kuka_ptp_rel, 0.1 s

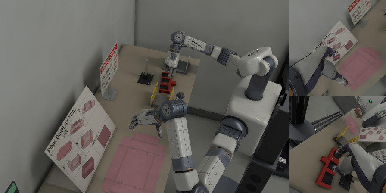R joints 62 46 -47 80 103 -98 -81, 555 -254 935, 11 3 -99, -36 93 -1, 35, tips 15 22 124, 23 72 125, 6 72 125, -10 40 66, -21 39 60. L joints -3 92 53 123 98 -100 35, 368 385 1185, 0 0 -100, -100 0 0, 96, tips 15 12 123, 21 -106 124, 4 -106 125, -13 -107 122, -28 -104 102. Torso joints 645. Base. Camera -9 1149 2219, 33 -63 -70, -86 -50 4

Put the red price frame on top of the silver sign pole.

R: PTP_REL {A1 0.18, A2 -0.66, A3 -1.10, A4 -1.50, A5 0.65, A6 -1.99, A7 0.89}
